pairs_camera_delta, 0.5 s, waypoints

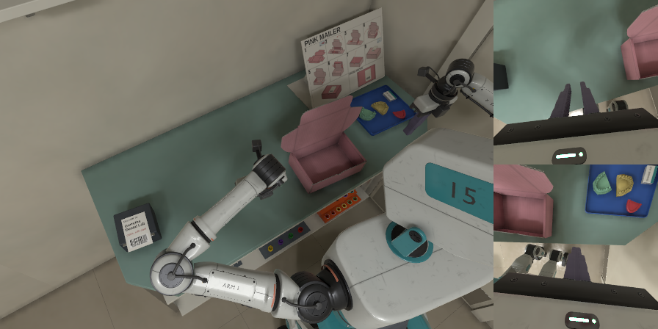R 554 -117 1098, -11 52 85, 91 -29 30, 0. L 21 82 984, -12 26 96, 93 -32 20, 24. Base. Camera 1902, 0 -53 -85

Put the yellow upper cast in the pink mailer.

R: position x=+0 y=+1 z=-1 rotation rx=+0.1 ry=+0.0 rz=+0.0 | L: position x=+1 y=+1 z=-1 rotation rx=+0.2 ry=+0.0 rz=+0.0 | base forward=+13 left=+0 turn_left=-0.4
